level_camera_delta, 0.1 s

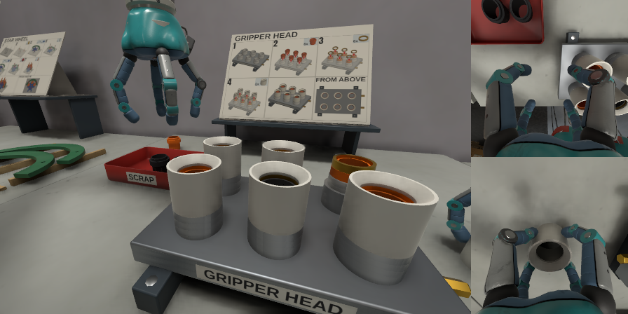R 326 185 166, 0 100 1, -49 -1 87, 52, tips 0 -32 123, 33 0 122, 0 33 123, -33 0 123. L -108 36 294, 0 100 0, 88 0 48, 75, tips 0 44 123, 44 0 123, 0 -44 123, -44 0 123. Base. Head 34 21. Camera 216, 0 35 94, 100 0 0

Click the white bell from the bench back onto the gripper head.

R499496500500500500485t500516494i476500491m500475490r524500491 L500500500500500500501t500500500i500500500m500499500r499500500 B500500500
